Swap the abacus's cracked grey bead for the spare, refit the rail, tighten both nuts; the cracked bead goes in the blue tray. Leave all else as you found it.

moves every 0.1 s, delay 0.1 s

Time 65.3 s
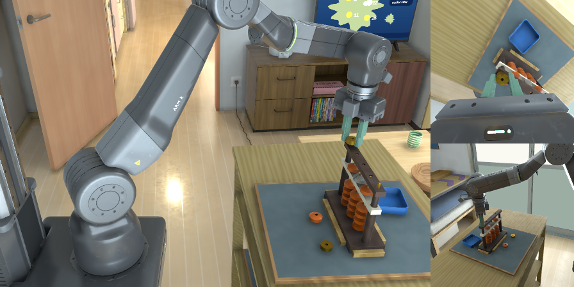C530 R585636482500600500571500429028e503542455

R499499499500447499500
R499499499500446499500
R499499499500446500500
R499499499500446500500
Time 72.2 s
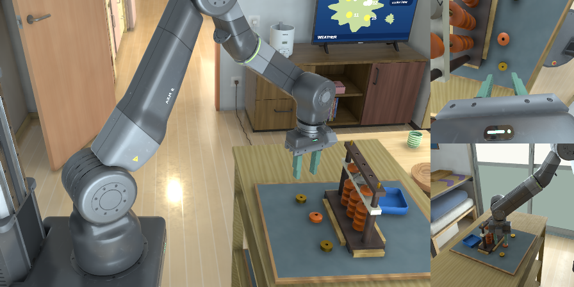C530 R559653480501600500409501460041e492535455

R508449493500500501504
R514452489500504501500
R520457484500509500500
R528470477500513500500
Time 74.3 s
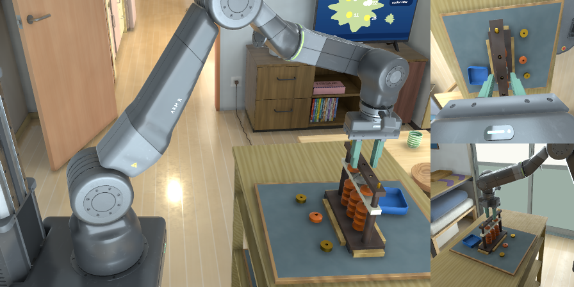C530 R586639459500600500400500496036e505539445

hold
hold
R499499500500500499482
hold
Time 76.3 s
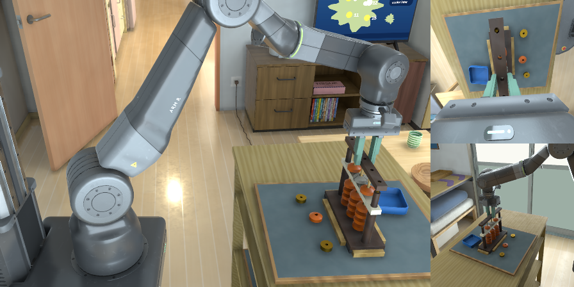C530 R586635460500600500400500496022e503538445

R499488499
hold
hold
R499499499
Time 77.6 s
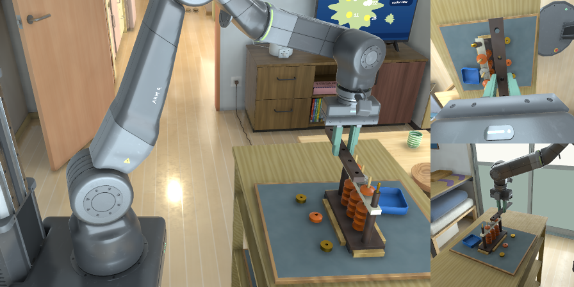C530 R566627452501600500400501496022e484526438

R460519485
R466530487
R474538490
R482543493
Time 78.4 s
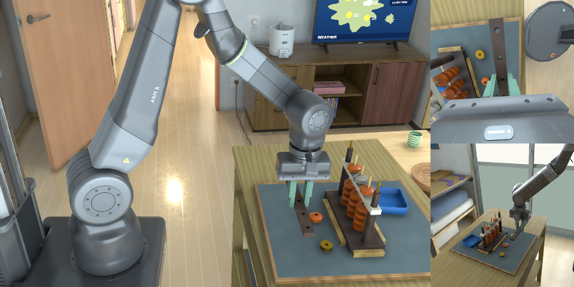C530 R547661445500600500400500495022e490529440

R499544500
R499535500
R499525499
R499517499
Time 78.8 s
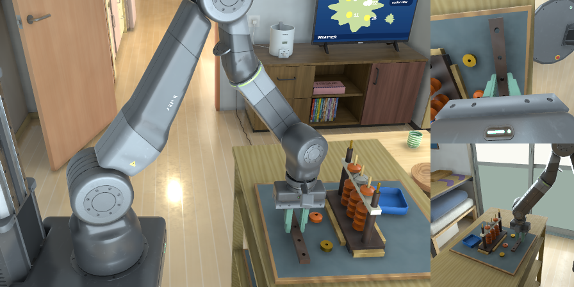C530 R547677445500600500400500495022e502538445

R499512500500500500513
R499506500
hold
hold
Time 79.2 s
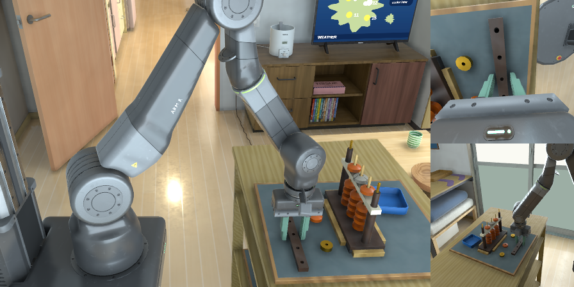C530 R547681445500600500400500495035e505540446

hold
hold
R499489499
R499477499
R499465500
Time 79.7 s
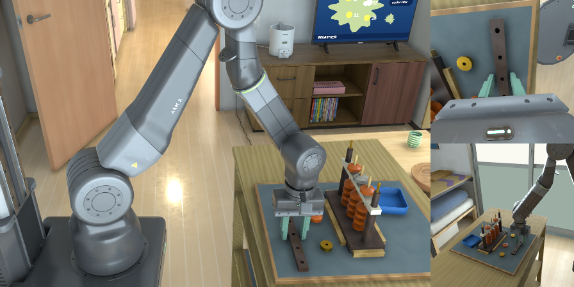C530 R547678445500600500400500495035e501537444

R499456500
R500451500
R502450500
R505451501
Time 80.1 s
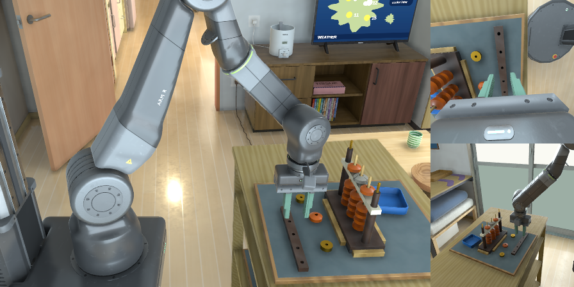C530 R547658445500600500400500495035e486527439

R507452503500500500519
R513454505
R520457507
R529465511
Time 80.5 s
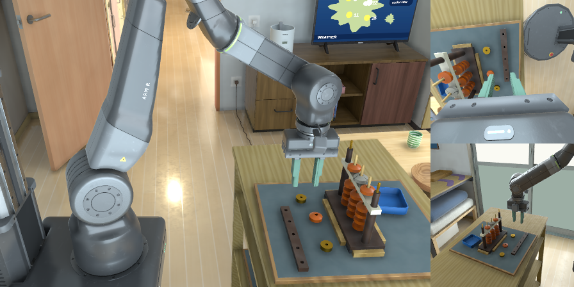C530 R552637447500600500400500495048e478523435

R537475514
R543487516
R545496517
R544502516
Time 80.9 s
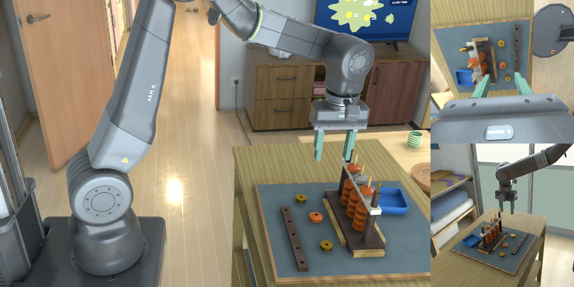C530 R570628453500600500400500495054e490529440

R540505515
R529508511
R516509506
R506505502
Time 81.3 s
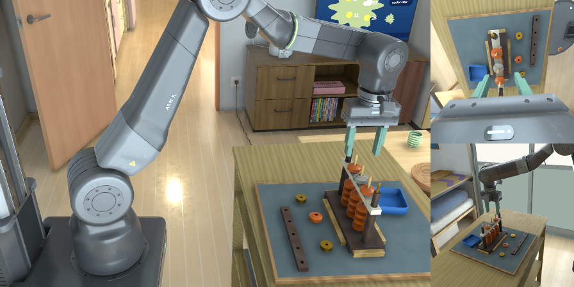C530 R585631459499600500400499495054e502537444

hold
hold
hold
R499507499500500500496
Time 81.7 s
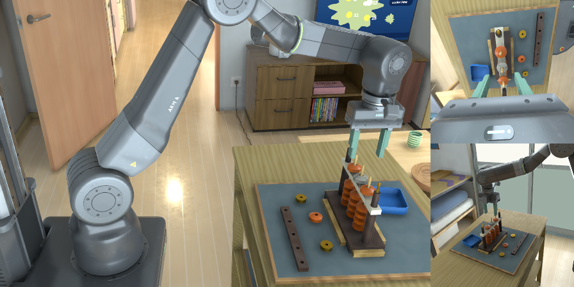C530 R586631459500600500400500495054e502537444

R499516499
R499523500
R499526500
R499523499500501499496
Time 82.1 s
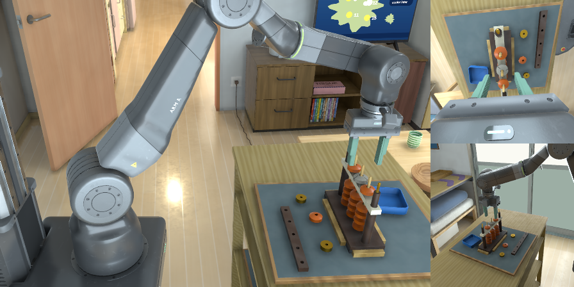C530 R586640459500600500400500495050e505540446

R499517499
R499514499
R499511500
R499506500
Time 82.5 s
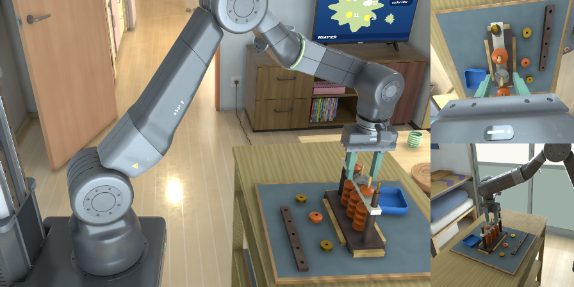C530 R587648459500600500400500496047e507542447

R499501499
hold
R499499499500500500496
hold
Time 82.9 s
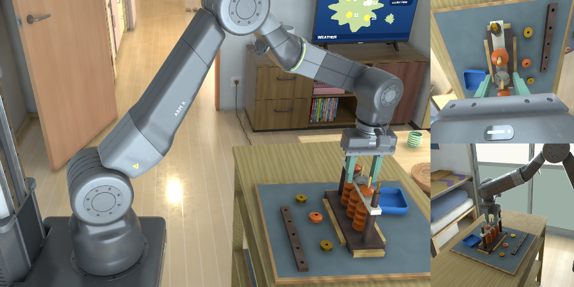C530 R586649459500600500400500496047e508542447

hold
hold
R499499499501500500496
R499499499501500500496
R499499499500500500496
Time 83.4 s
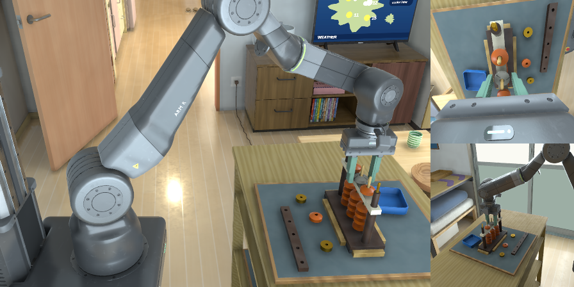C530 R586649459500600501400500496039e508542446

R499499500500500500496
R499499500500500500496
R499499499500499500496
hold
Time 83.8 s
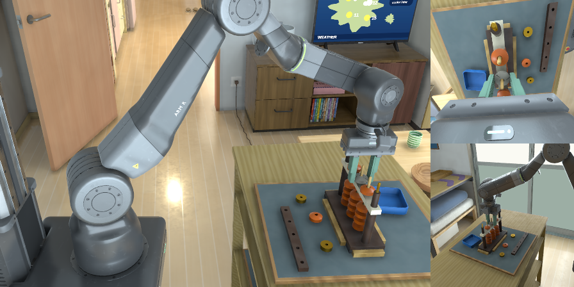C530 R586649459500600500400500496034e508542447

hold
R499499500500501500496
hold
hold
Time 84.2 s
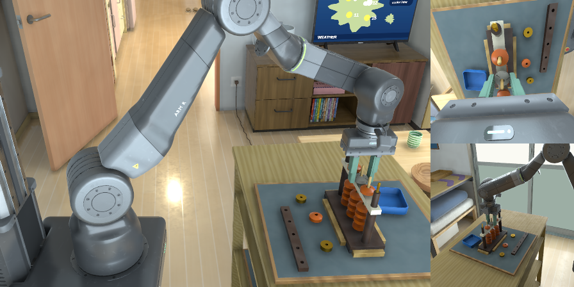C530 R586649459500600500400500496033e508542447

hold
R499489499
R499478499
R499472499
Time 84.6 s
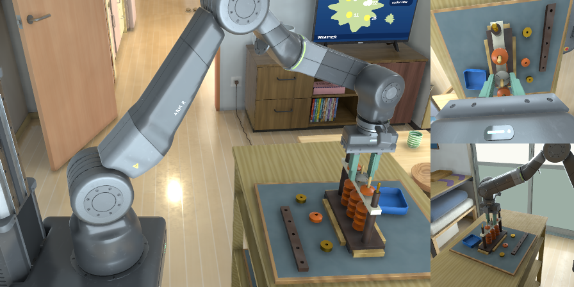C530 R586646459500600500400500496033e507542446

R500470500
R507468505
R516469511
R528478518500498500500
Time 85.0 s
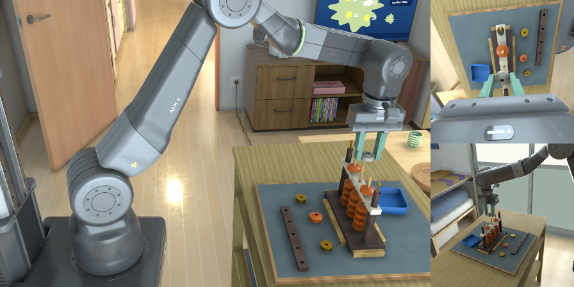C530 R590630462500600500400500496033e505540446

R538489525
R540505527500498500500
R537519525500498500500
R528532518500498499500
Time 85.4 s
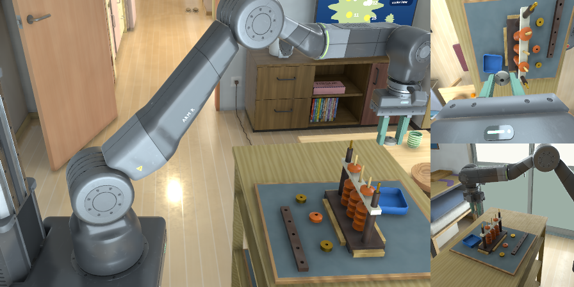C530 R607632473499600500400499492033e519555454

R519542512
R512548508
R507550505
R503550502
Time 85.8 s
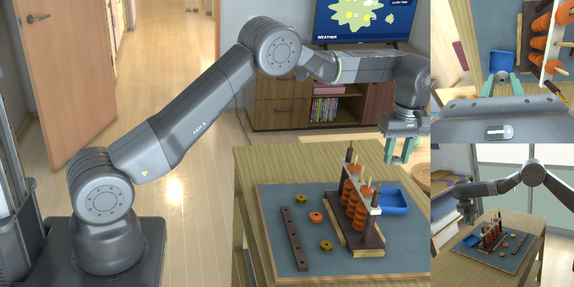C530 R614653477500600500400500491033e527568458

R501547500
R500536500
R499523499
R499510499
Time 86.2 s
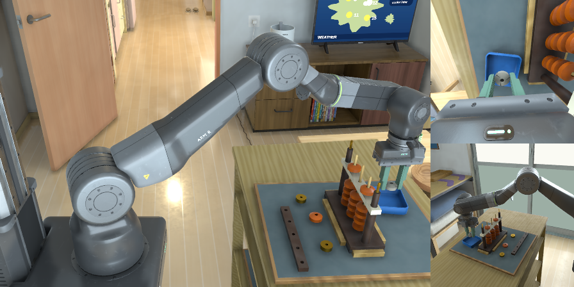C530 R615669478500600500400500491033e531575459

hold
hold
hold
R500505498
R500512498
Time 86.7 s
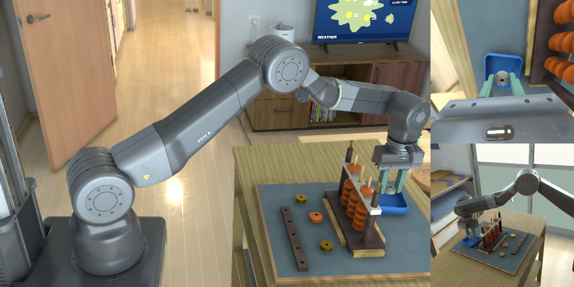C530 R615671477500600500400500491033e531576460

R500515498
R500514497501501500500
R500512497
R499509499500500500511
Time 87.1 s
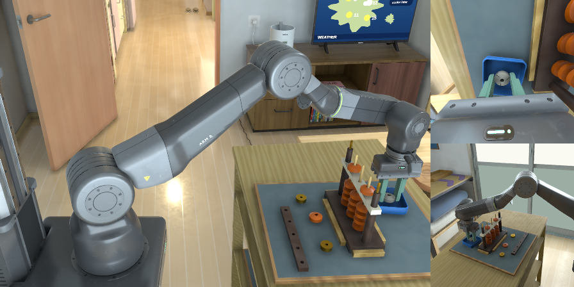C530 R615678477500600501400500492033e533580460

R499504500
hold
hold
hold
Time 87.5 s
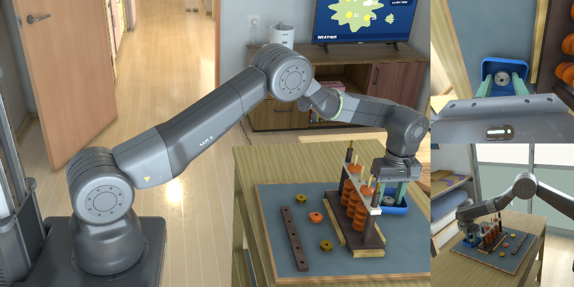C530 R615679477500600500400500492044e533580460

R499499499
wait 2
R499488499
R499475499500501500500
R499462499500507500500
R498454499500513500500
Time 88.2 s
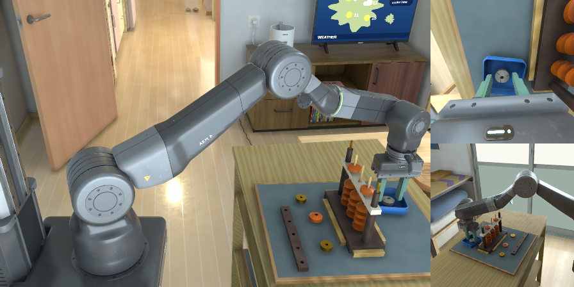C530 R615672477500600500400500494044e531576459

R497449498500516500500
R494448497500517500500
R490449496500518500500
R484450495500519500512
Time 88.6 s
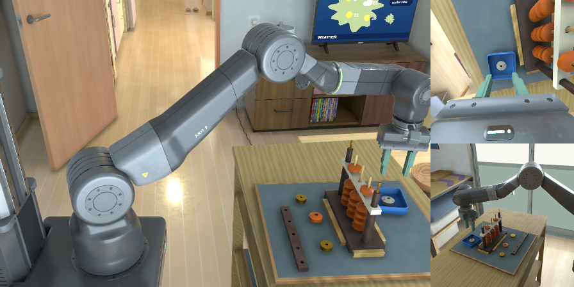C530 R614650476500600500402500519044e525564457

R476455492500521500500
R469460489500522500500
R461470487500521500500
R456480486500520500500
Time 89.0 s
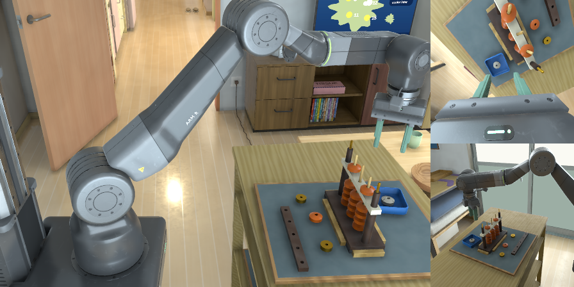C530 R602631473501600500413501550056e512547452

R452491485500518501500
R451501484501517501500
R453512485500519501500
R457521486500521500500
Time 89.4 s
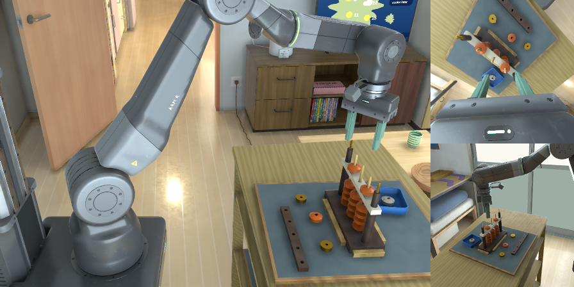C530 R581629466501600501431500572056e496534446

R465532489500521500500
R472540491500521501500
R480546494500520501500
R486548496500519500500
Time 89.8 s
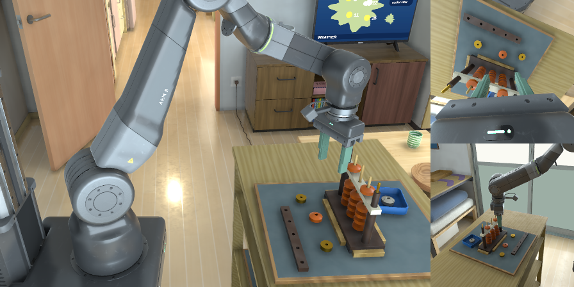C530 R567645462500600500458500591056e494533446

R492548497500517500500
R496545498500515500500
R498535499500512500500
R498523500500508500500
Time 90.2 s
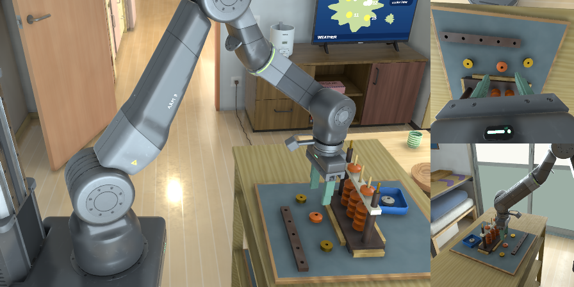C530 R564666461500600500482500598056e503540450

R499511500
R499503499
hold
hold
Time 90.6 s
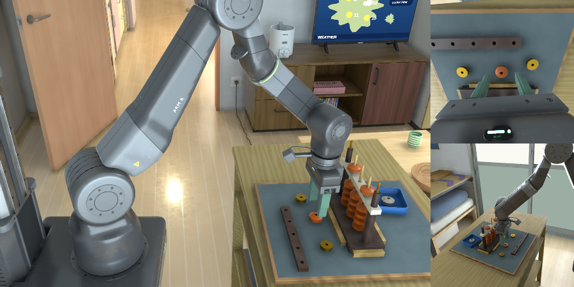C530 R564671461500600500487500599056e505541451

R500505499500501499496
R500512498
R499515499
R499515499
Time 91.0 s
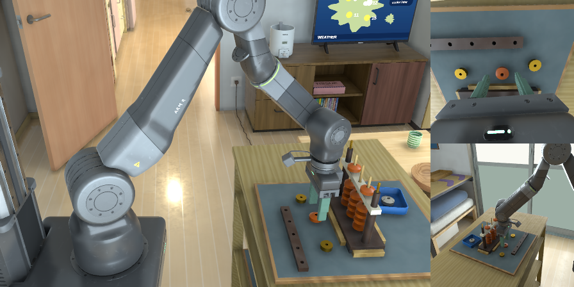C530 R564675461500600500488500599052e507544452

R499513499501500500496
R499510499
R499506499
hold
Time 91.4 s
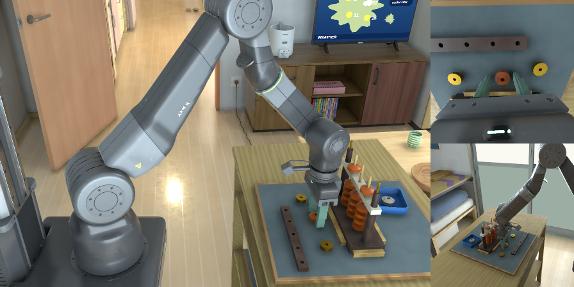C530 R564680461500600501488499599048e510546453

hold
hold
R499499500500500500496
hold
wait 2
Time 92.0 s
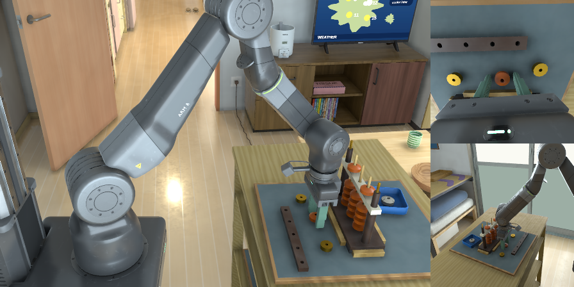C530 R564680461500600501488499599047e510546453

R500499499500499500496
hold
R499499499500500500496
hold
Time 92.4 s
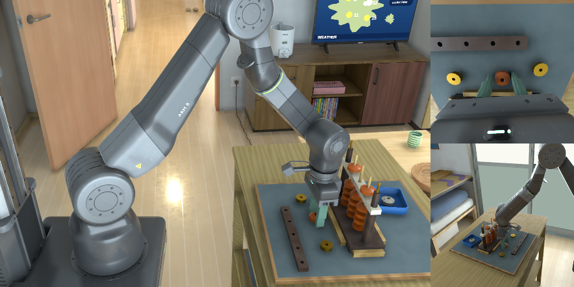C530 R564680461500600501487499599036e510546453

R499499499500500500496
hold
R499500500500500500496
hold
R499500500500500500496
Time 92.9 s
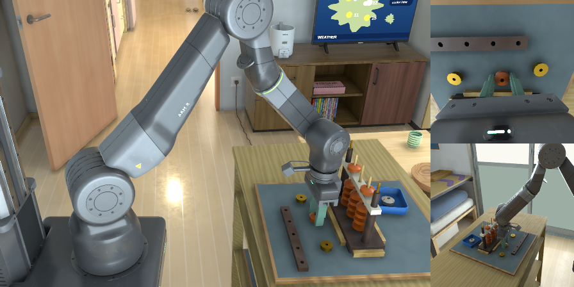C530 R564680461500600500487500599032e510546453

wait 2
R499489499
R499476499
R499462499
R499452499
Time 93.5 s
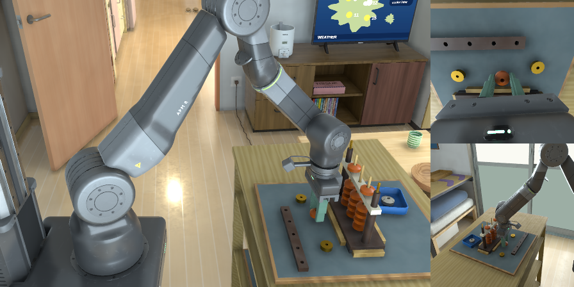C530 R564673461500600500487500599032e504541451

R500448499
R502448499
R504448499
R506449499500498500500
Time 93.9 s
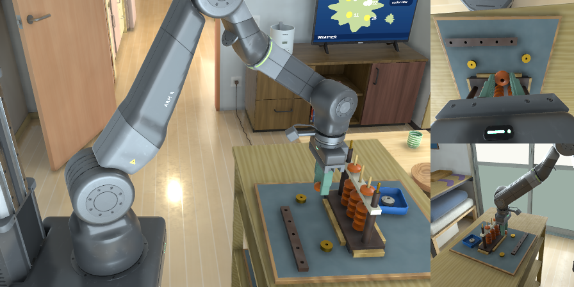C530 R565650461500600500487500599032e493532445

R510452499500488500500
R514458498500476500500
R521470497500464500500
R525483497500455500500
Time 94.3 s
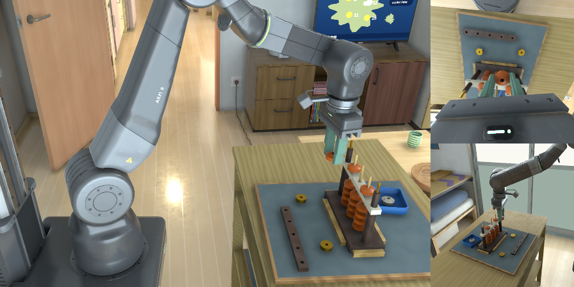C530 R570630460500600501462500592032e490530442

R525494498500451499500
R523501498500451499500
R522508498500452499500
R519513499500455499500
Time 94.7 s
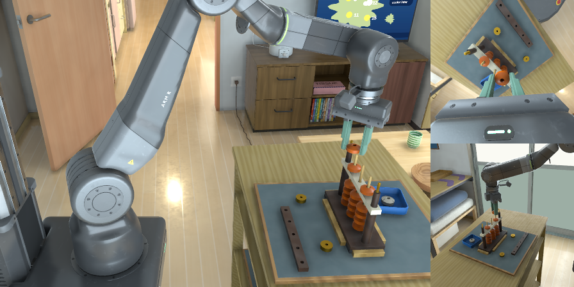C530 R582629459500600501409500542032e499535444

R512513499500465499500
R504511499500476499500
R500506499500488500500
hold
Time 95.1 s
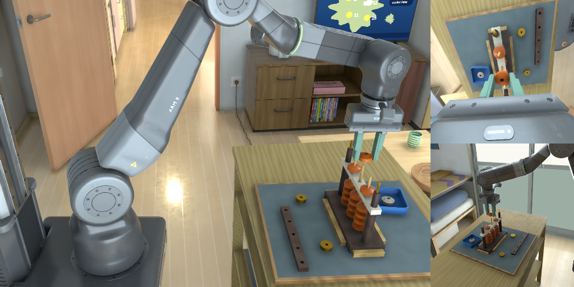C530 R586634459500600501400500496032e503538445

hold
R499505499
R499510499
R499512500
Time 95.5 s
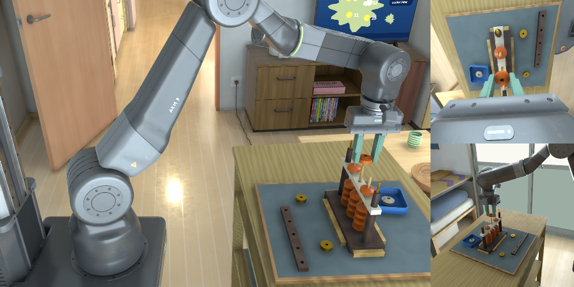C530 R586636459500600500400500496032e504539445

R499513500
R499518499
R500521499
R499518499
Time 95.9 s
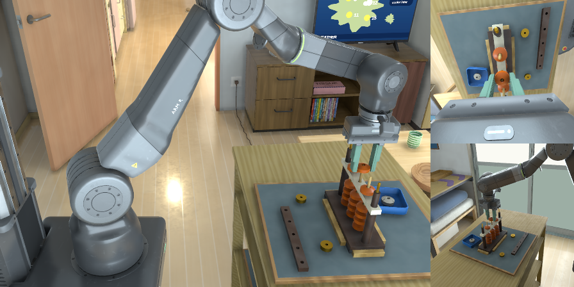C530 R587643459500600500400500496032e507541446

R499513500
R499506500
hold
hold
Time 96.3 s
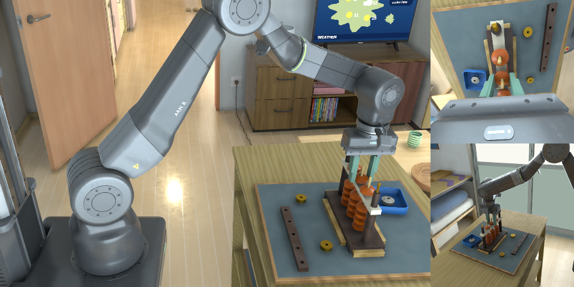C530 R587648459500600500400500496032e508542447

R499500499500500500514
hold
hold
hold
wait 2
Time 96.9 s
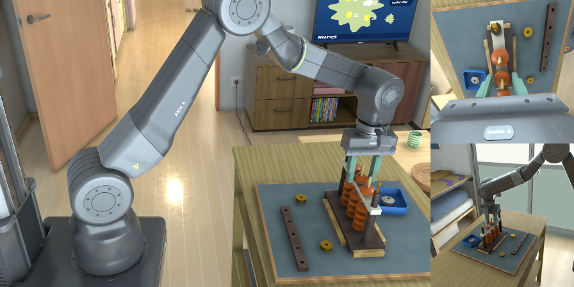C530 R587649459500600500400500496046e508542447

R499492499
R499481499
R498468499
R496456499
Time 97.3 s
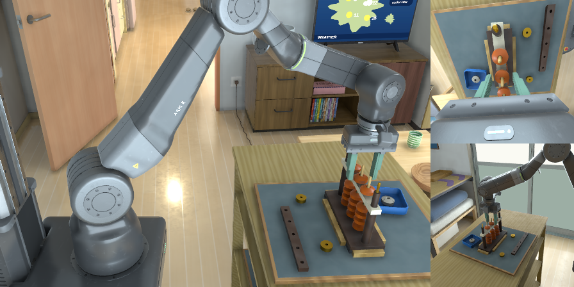C530 R586643459500600500400500496046e505540445

R485458494
R467472487
R454486482
R450494481
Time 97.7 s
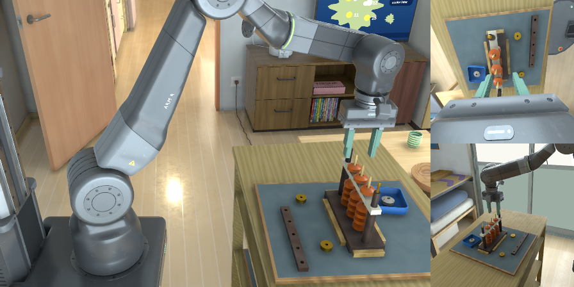C530 R577628456500600500400500496046e491530440

R451504481
R454516482
R461529485
R470540489
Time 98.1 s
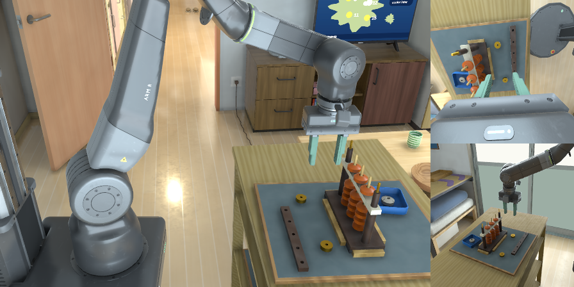C530 R556633448500600501400500496046e479524435

R480547493
R487551495
R492552497
R496551498
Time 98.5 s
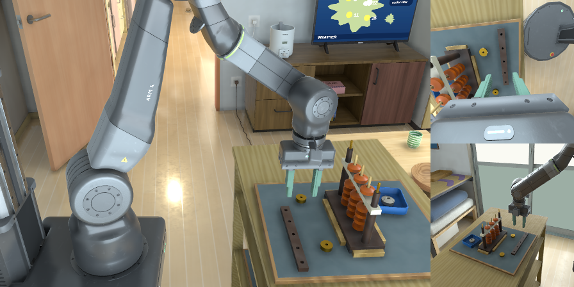C530 R548655445500600500400500496046e488528439

R498543499
R499531500
R499518500
hold
